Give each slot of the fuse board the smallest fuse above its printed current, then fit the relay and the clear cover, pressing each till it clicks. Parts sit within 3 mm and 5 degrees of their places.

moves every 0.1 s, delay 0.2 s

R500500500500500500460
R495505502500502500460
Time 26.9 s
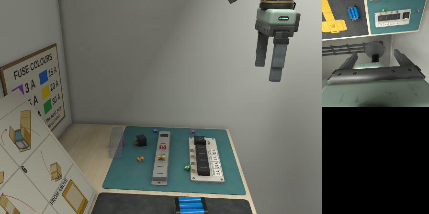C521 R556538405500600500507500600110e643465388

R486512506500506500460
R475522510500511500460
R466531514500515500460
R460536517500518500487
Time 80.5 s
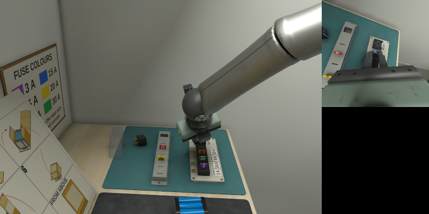C521 R529601448511573568596475512018e577502362

R502503498501504506500
hold
hold
hold
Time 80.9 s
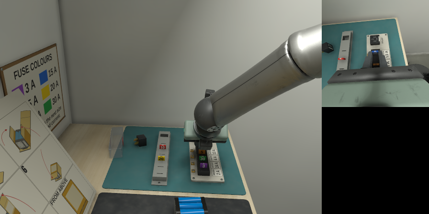C521 R530603445505570571600500494018e578506353

R500502500
R500504500
R500505500
R500504500
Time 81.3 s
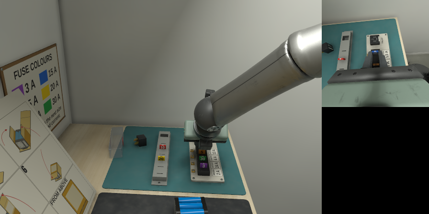C521 R531603445505571571600500494018e578506353

R500505500
R500507501
R500506501
hold
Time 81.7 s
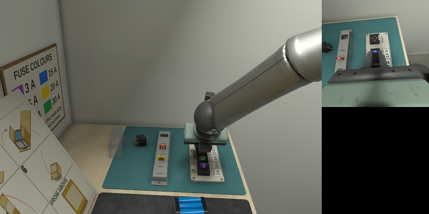C521 R531605445505570571600500494018e577507353

R500503500
R500501500
hold
hold
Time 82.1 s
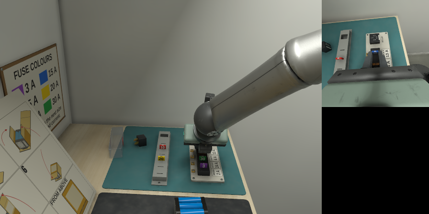C521 R530606445505570571600500494018e577508352

R500501500500500500510
hold
hold
hold
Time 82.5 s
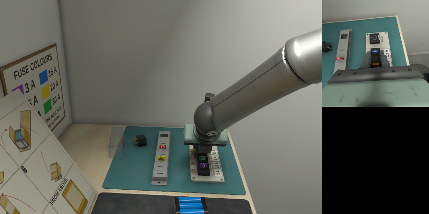C521 R530606445505570571600500494028e577508353

R500499500497500500500
R500496501492501500500
R500494502483501500500
R501495502473500501500
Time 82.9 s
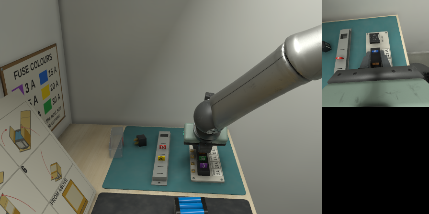C521 R530605445505573568600499493028e577506354

R501495503467500502500e519462578
R500495502465500503500e517476573
R498495500468500503500e514487564
R499495501474500502500
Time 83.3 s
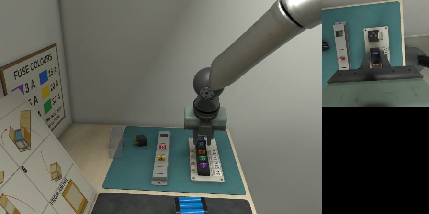C521 R531603446503594534600499493028e583491380

R499497500482499501500
R499499500491499501500
hold
hold
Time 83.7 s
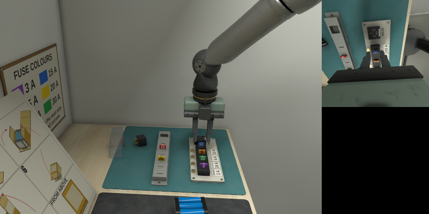C521 R530602446500600501600500494028e588488401

hold
R500501500500501500472
hold
hold
hold
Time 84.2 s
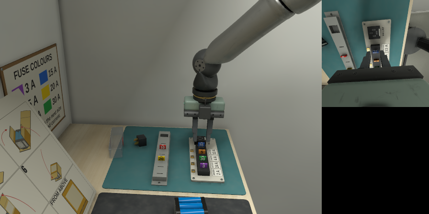C521 R530602446500600500600500493023e588488403

R501502500
R501506500
R500508500
R500507500
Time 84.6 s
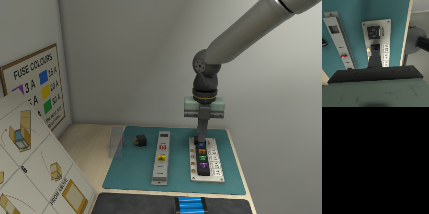C521 R530602446500600500600500493000e588488403

R500508500
R500511500
R500513500
R500512500
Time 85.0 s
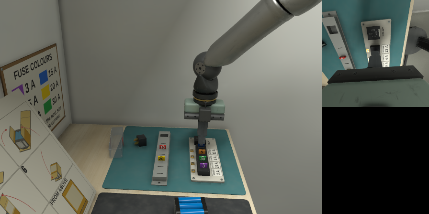C521 R530604446500600500600500493000e587489403

R500510500
R500504500
R500500500
hold
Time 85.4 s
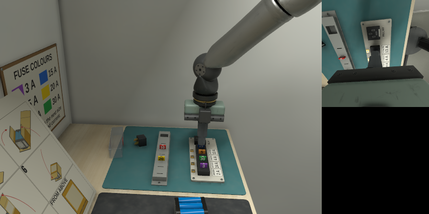C521 R530604446500600500600500493000e587489403

R500500500
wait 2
R496489501499503502539
R490477503498508505500
R479471508494517510500
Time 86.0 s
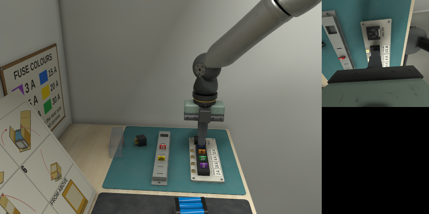C521 R530604446500600500600500492000e587489403

R468473511490526515500
R462482514486530518500
R459491514483532518500
R458499515480532517500
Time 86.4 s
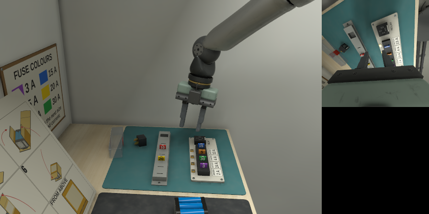C521 R519592450480598492591515462039e591487406

R458505514478530517500
R459513515476529515500
R462519514476526513500
R471520510481518510500
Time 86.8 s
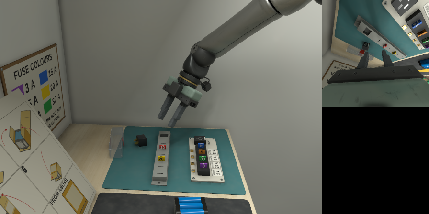C521 R501592457450584480558516420039e589492418

R483516506488510507500
R492510502495505504500
hold
R501501500500500500500
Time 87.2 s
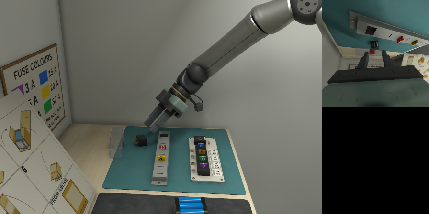C521 R490600461434571475536500407039e585503430

hold
hold
R494507498500499500500
R489515496500498500500
